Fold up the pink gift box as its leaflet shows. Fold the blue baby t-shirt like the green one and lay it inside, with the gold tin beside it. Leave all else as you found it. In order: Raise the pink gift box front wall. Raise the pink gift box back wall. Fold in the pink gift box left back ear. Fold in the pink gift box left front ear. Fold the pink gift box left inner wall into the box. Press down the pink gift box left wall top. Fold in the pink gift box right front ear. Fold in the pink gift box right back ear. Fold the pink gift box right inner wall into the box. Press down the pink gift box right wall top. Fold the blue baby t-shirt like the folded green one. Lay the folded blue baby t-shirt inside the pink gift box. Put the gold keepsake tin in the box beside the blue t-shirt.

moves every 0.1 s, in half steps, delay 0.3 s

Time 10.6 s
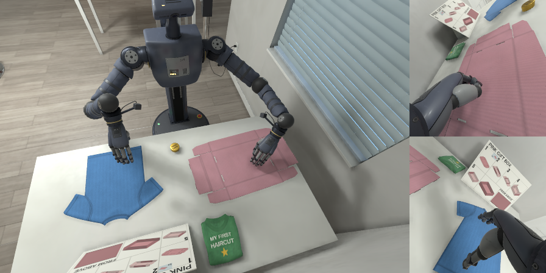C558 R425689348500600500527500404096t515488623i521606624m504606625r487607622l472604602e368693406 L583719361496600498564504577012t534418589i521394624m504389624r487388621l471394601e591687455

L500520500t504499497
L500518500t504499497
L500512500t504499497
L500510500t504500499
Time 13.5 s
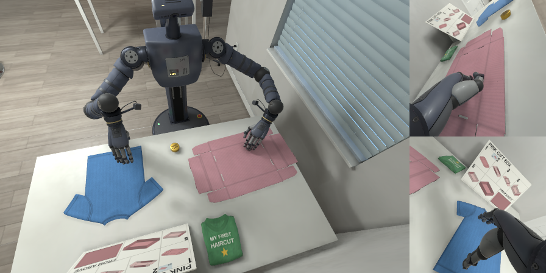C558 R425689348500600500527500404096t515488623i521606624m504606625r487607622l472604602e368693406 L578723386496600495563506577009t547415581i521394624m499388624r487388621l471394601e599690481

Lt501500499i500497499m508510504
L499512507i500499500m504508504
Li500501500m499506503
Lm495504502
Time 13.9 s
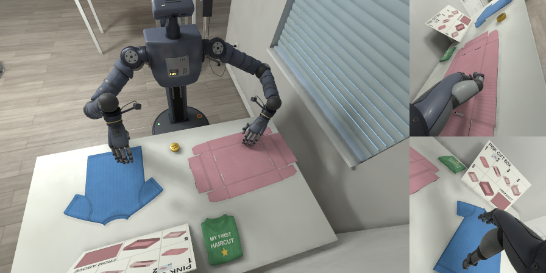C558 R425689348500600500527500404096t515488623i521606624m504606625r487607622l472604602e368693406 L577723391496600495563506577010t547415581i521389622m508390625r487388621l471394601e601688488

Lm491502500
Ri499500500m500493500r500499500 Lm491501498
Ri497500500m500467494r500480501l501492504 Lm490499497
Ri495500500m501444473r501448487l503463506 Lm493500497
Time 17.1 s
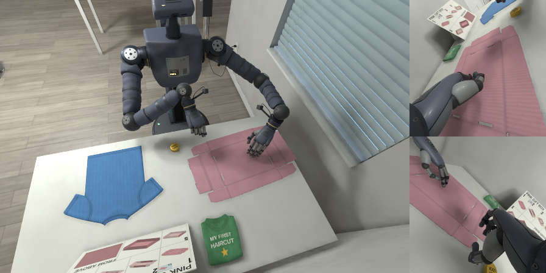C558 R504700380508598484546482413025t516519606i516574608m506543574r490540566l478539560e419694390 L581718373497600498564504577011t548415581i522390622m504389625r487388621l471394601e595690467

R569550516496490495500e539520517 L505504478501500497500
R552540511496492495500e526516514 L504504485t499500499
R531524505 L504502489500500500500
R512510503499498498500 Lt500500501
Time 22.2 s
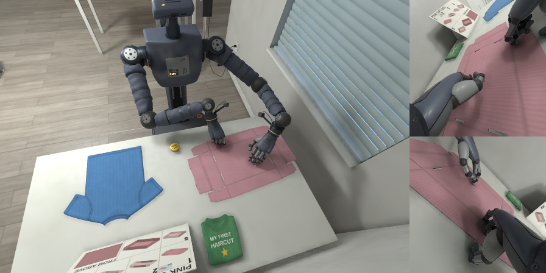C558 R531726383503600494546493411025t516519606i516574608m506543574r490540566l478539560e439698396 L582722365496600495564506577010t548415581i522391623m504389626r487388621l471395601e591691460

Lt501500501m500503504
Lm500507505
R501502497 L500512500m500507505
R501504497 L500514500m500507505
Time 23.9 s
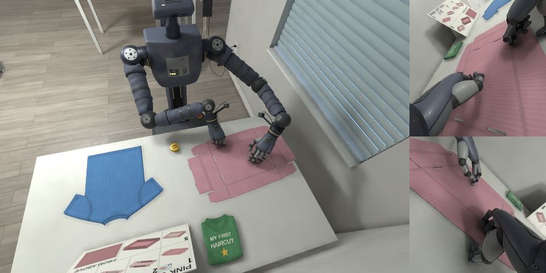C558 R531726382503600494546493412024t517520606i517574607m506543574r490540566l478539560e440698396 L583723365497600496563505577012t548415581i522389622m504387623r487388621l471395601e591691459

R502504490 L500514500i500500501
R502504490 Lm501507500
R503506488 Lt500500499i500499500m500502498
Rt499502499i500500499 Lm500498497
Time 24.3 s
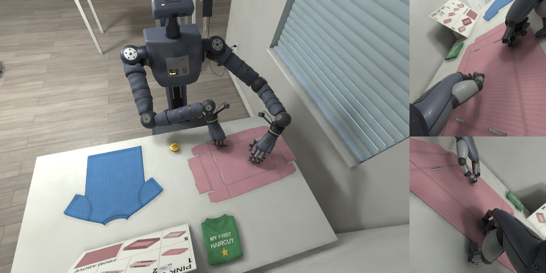C558 R532726381503600494546493412025t517519607i516574608m506543574r490540566l478539560e440698396 L582722365496600495563506577010t548415581i522391622m504388626r487388621l471395601e591691460

Ri500499500 L501512502t499500499i500498499m501499497
Ri500499500 Lt499500499
Rt500502499 L498510501m503503501
Rt501503499 L500510500t501500501m504506504
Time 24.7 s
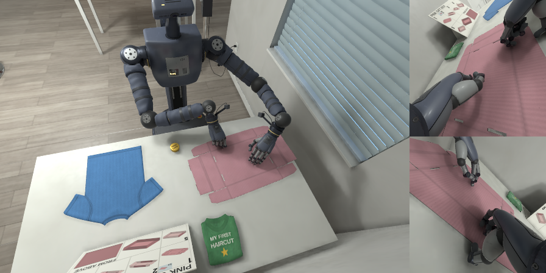C558 R532726380503600494546493411027t517518607i516575608m506543574r490540566l478539560e440698396 L582723365497600496563506577011t548415580i522390623m503388624r487388621l471395601e591691459

R500504496 Lm505507505
R502502495i500499500 Lm505507505
R502500495t501503499 L498514501m504507505
R503498492 Lm503509504
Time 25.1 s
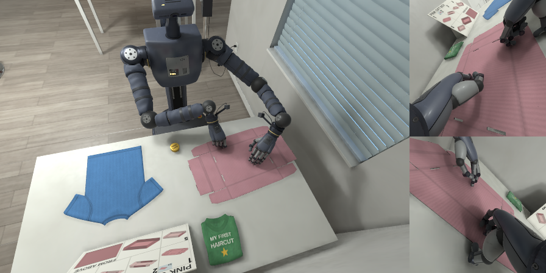C558 R532726380503600494546493411026t516518607i516575608m506543574r490540566l478539560e440698396 L583723365497600496563505577012t547415580i522389622m504386623r487388621l471395601e591691459

R503496492t501504499 Lm502510503
R504494494t502504498 Lm501509501
R504492494 L497516504m500505500
R504492494 Lm499503499
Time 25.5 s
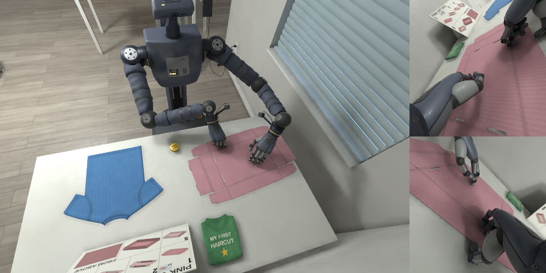C558 R532726380503600494546493411025t517518607i516574608m506543574r490540566l478539560e440698396 L583722364496600495563506578011t548415581i522389622m505387626r487388621l471395601e591691459

R504492494 Lm500502498
R503492496t498499501 Lm500504499
R501492497t498498501 Lm501506500
R501494497 Lm502508503
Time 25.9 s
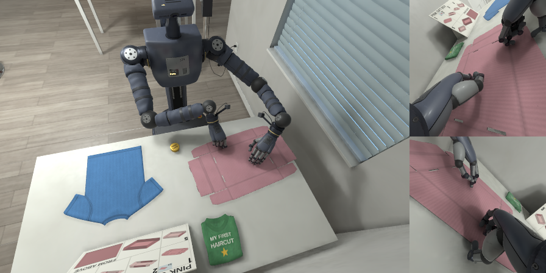C558 R532725379503600494546493411022t519522605i516574608m506543574r490540566l478539560e440697395 L582723364496600495563506577012t548415581i522389622m503387624r487388621l471395601e591691460

R501496497 L501510502m503508505
Lm504507505
L500514504m504507505
L499516503m504508504
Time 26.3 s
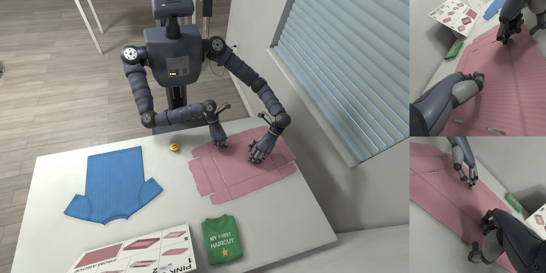C558 R532723378503600494546493411023t517520606i516574608m506543574r490540566l478539560e441696395 L582723364496600496563505577012t548415581i522389622m503387622r487388621l471395601e591691459

L499516503m504510504
R501496502 L499510503m503512502
R502484508 L497500504m503510501
R505476524497500499500e509486496 L497490504507504497500m502507500
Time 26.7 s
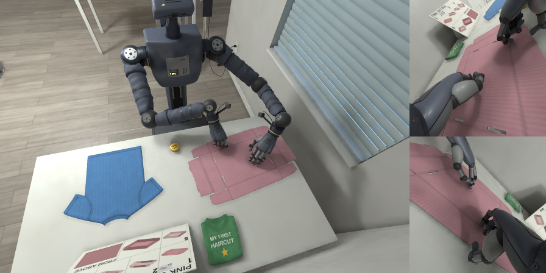C558 R533723378503600494546493411024t517520606i516574608m506543574r490540566l478539560e441696395 L583723364496600495563506577012t548415581i522389622m505387626r487388621l471395601e591691460

R508476540494498496500e509476491 L499484503505506497500t500500499m499503498
R511484552489496494500e510470489 L497482499503510496500t499500499m497497498
R514494558485494492500e510466489 L494488496503514496500m497495499
R515500561483494488500e515464491 L489496494503518496500m498495500
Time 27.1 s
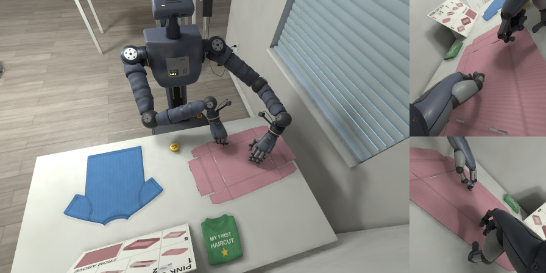C558 R533720381504600493546492411024t517520606i516574608m506543574r490540566l478539560e442695395 L582722365497600497564504577008t548415581i522389622m507394626r487388621l471395601e592690459

R514502564482494489500e522476499 L483500492503520496500t500501501
R517504569482494491500 L480500490504518498500
R519504573482494489500e534522526 L476498487504518498500
R520504577482494489500e539526532 L472500487501518497500
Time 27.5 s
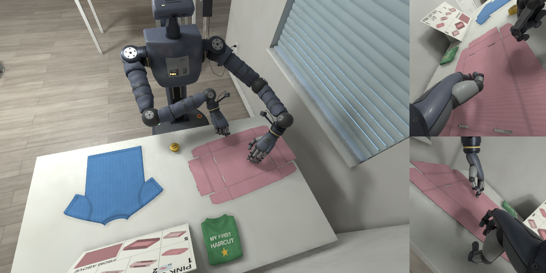C558 R537718394512598481548478415024t517520606i516574608m506543574r490540566l478539560e444687392 L581719364499600499573501569010t547415580i522389622m504389625r487388621l471395601e590688455

R523506578482494489500e542536542 L468500484501518497500
R522506571485494492500e535546548 L471500485501516497500
R516504554490496493500e525546544 L477500489502512499500
R508502532494498496500e512532530 L486500493502506499500
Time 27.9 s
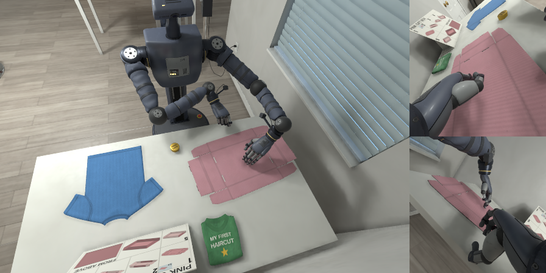C558 R541719409520593468550462422024t517520606i516574608m506543574r490540566l478539560e452690397 L575719361501600501581499559011t547415581i522389622m504389625r487388621l471395601e587687449

R504502514496500497500
hold
L500500500
hold
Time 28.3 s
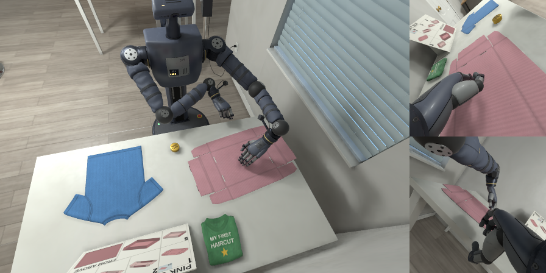C558 R545719419525589462550455426024t517520606i516574608m506543574r490540566l478539560e457698405 L571719359502600502585497552012t547416581i522389622m504389625r487388621l471395601e584685444

hold
hold
R498498501
hold
Lt500499499
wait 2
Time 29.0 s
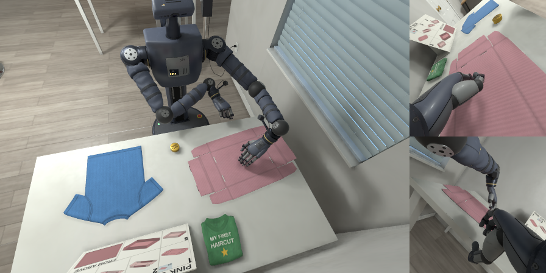C558 R545719419525589462549455426024t517520606i516574608m506543574r490540566l478539560e457699406 L571719359502600502585497552012t547416581i522389622m504389625r487388621l471395601e584685444

Lt503502502i500499500
Lt513517518i500494497m500496498r500499499l500498499
Lt510559540i500487492m500490493r500493495l500494497
Lt479600534i499484487m500488489r500490492l499489491
Lt457603509i500485488m500488489r500483486l500487489
Lt461565492i500490490m500491491r500488489l499486486
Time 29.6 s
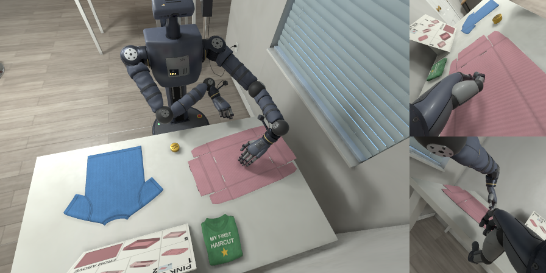C558 R545719419525589462549455426024t517520606i516574608m506543574r490540566l478539560e457699406 L571719359502600502585497552015t551418585i522388621m504388624r487388620l471395601e584685444

Lt478532485i500496495m500493493r500491492
Lt492510492l500493492
Lt496505495
Lt499501497
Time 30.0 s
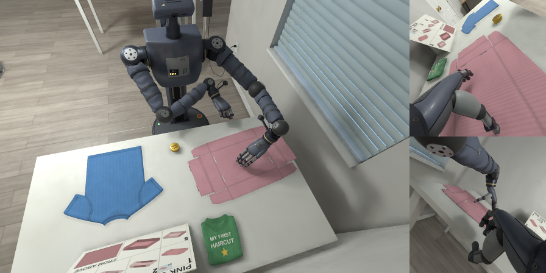C558 R545719419525589462549455426024t517520606i516574608m506543574r490540566l478539560e457699406 L571719359502600502585497552096t529518619i521373610m504375613r487375610l469384593e584685444

L500506500498500501500t498500498
L500516500497500504500t499500499
L500524500
L500524500499500503500
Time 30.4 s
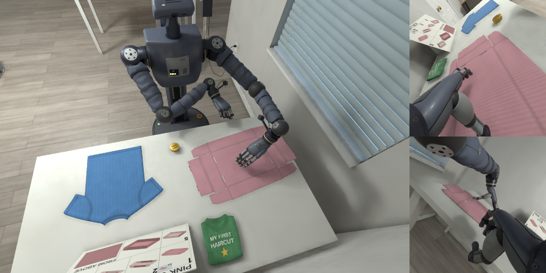C558 R545719419525589462549455426024t517520606i516574608m506543574r490540566l478539560e457699406 L571719359502600502585497552096t516536607i521370607m503370608r487369605l469376584e584685444

L498522501
L498520501
L500516500
L500510500
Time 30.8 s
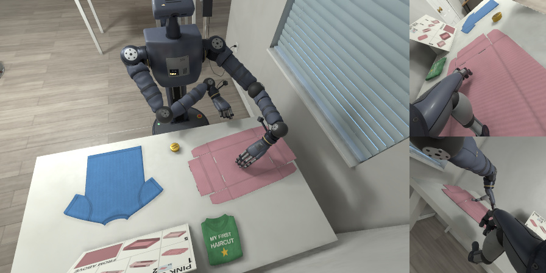C558 R545719419525589462549455426024t517520606i516574608m506543574r490540566l478539560e457699406 L571723359500600501585500553096t515536606i521370607m503370608r487369605l469375584e583687445

Lm500500501
L500508500
hold
Lm500501502
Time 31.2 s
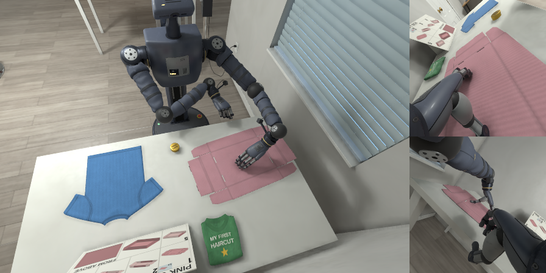C558 R545719419525589462549455426024t517520606i516574608m506543574r490540566l478539560e457699406 L571726359499600500585501552096t515536606i521370607m504370607r487369605l469375584e583689445

Lt500500501
hold
Lm500501502
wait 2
Li503503504m500494498r497505506l494503503
Lm500502505
Li503502503m500505507
Li504503504m500505507r499502504l498499498
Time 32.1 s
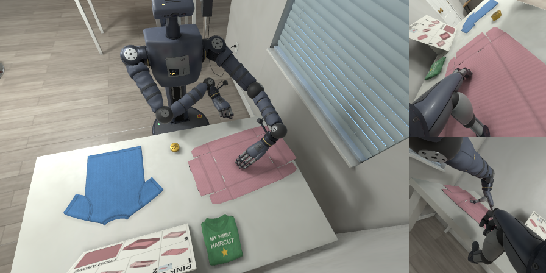C558 R545719419525589462549455426024t517520606i516574608m506543574r490540566l478539560e457699406 L571726359499600499585501553096t515537606i521370607m504369608r487369605l469375584e583689446

Li505504504m500505507r499504505
Li504503503r499499501
hold
Li497489492m500490494r500490493
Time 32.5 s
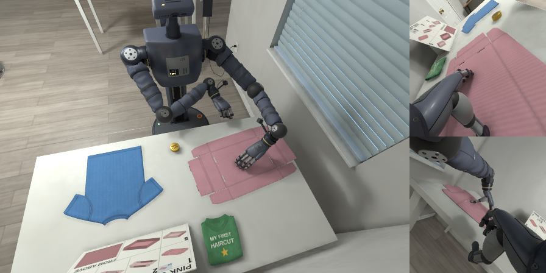C558 R545719419525589462549455426024t517520606i516574608m506543574r490540566l478539560e457699406 L571726359498600499585502553096t515537606i524372611m504367611r485373610l464380590e583689445

Li494486488m500486490r500491494
L498512501i493487488m499486489
Li499497496m499487488
R500500500 Li503501501m500499500
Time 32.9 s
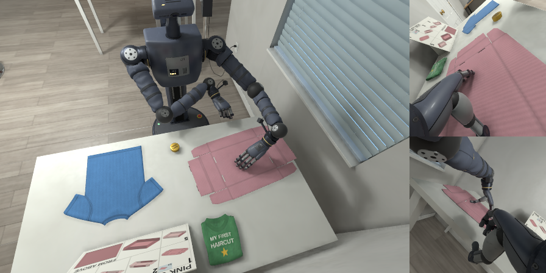C558 R545719419525589462549455426024t517520606i516574608m506543574r490540566l478539560e457699406 L571726359498600499585502553096t515537606i526368609m504362611r484368609l464380589e583689446

Lm500505505r500499500
L498506501502500499500m501508508
L498508501503500496500i502498498m500505505
Li503495495m500505504r500501501
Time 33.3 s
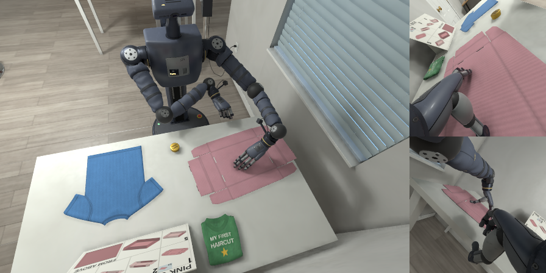C558 R545719419525589462549455426024t517520606i516574608m506543574r490540566l478539560e457699406 L571727359500600501585500553096t515537606i524364605m504350601r484364606l464380589e583689445

L501510502m501508506
L503510505i502495494m501511507r500503502
L506512513
L514512525
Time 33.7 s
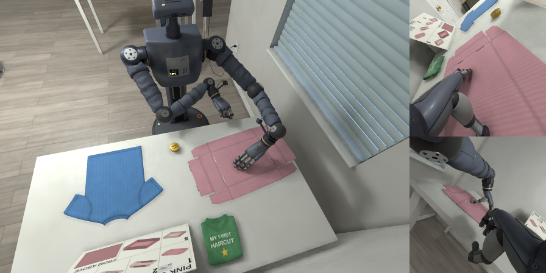C558 R545719419525589462549455426024t517520606i516574608m506543574r490540566l478539560e457699406 L571727359501600501585499553096t515537606i526362603m504355606r484363606l464380589e583689445

L521512535
L524512537i498503503m500501502r501500500
L522512538m501501503r501499499
L521512536m501502504
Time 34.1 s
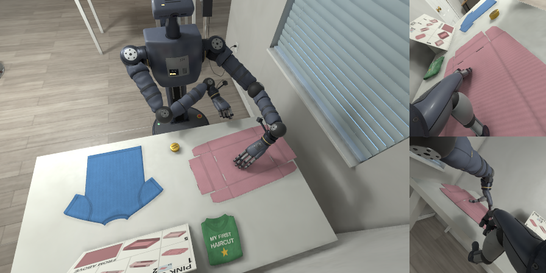C558 R544719419525589462549455426024t517520606i516574608m506543574r490540566l478539560e457699406 L572727361501600500585500552096t515537606i527360602m504357607r483364606l464380589e584689447

L521510536i500498498m501505506r501500500
L522510538i500495494m501509507r501501502
L522510538m502511508r500501501
L521510536i500501500m501503501r499501501
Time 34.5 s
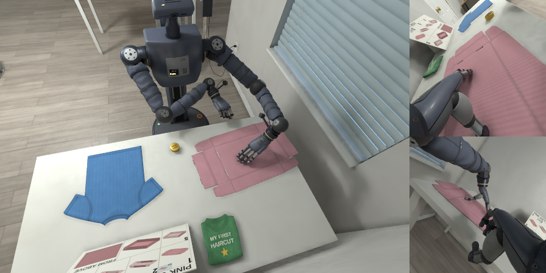C558 R544719419525589462549455426024t517520606i516574608m506543574r490540566l478539560e457699406 L577727369501600500585499553096t514537606i525364605m504354606r484363605l464380589e588691454

L521510536i500501501m501503501r498501500
L521510536r498501500
L522508538i501496496m501506503r498502500
L522508538i502495494m501508505r498502501
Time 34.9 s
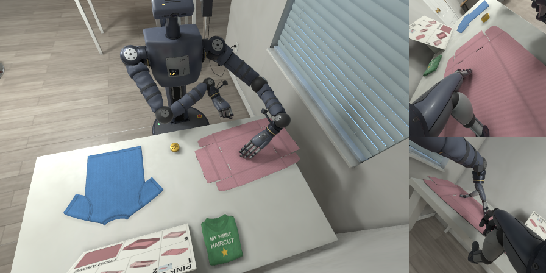C558 R545719419525589462549455426024t517520606i516574608m506543574r490540566l478539560e457699406 L581727376501600500585499553096t514537606i525364605m504354606r484363606l464380589e592691461

L521508536m501511507r500503502
L521508536
L521508536
L522510538i499501501m500500502r502500501
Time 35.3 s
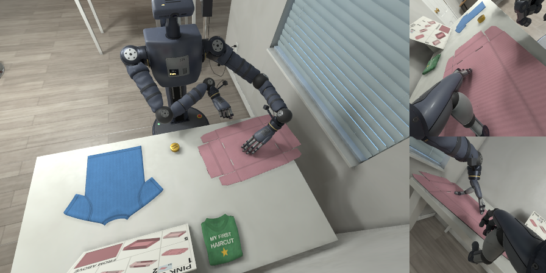C558 R545719419525589462549455426024t517520606i516574608m506543574r490540566l478539560e457699406 L585727383501600500585499552096t514537606i526362603m504356606r482364605l464379589e595691468

L522510538m500502504r503502503
L520510537i499501501m500504506r504504505
L520508537i500499499m500506507r504505505
L521510536i500496496m501509508r503504504
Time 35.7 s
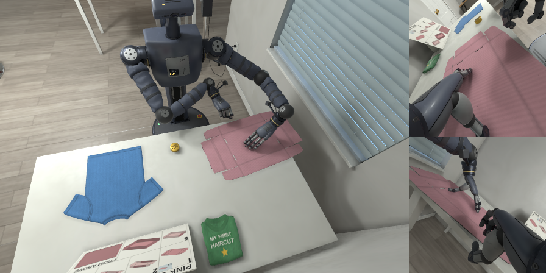C558 R545719419525589462549455426024t517520606i516574608m506543574r490540566l478539560e457699406 L588727389501600500585499553096t514537606i526362604m504357606r483365606l464379589e597690475

L521510535i500498497m501511508r502503502
L518510529
L512510521
L508510512
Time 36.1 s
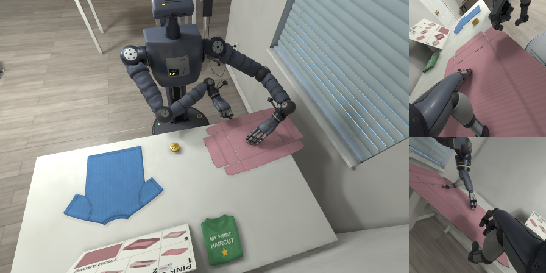C558 R544719419525589462549455426024t517520606i516574608m506543574r490540566l478539560e457699406 L593726397500600500585500553096t514537606i525362603m504355608r486365608l464379588e600689482

L503512507i500503503m499501499r497497497
Lm499500497r494495495
Lm499499496r493495494
Lm500503500r494496495
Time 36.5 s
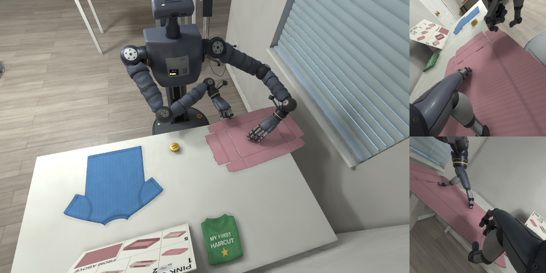C558 R545719419525589462549455426024t517520606i516574608m506543574r490540566l478539560e457699406 L595726400500600500585500553096t515537606i525362603m505357609r486366608l464379588e601687485

R499508498 Li500503504m501505504r500501500
R497514499e490522507 Li500505505m501508508r504503503
R494524496e483538515
R494530496e480542518
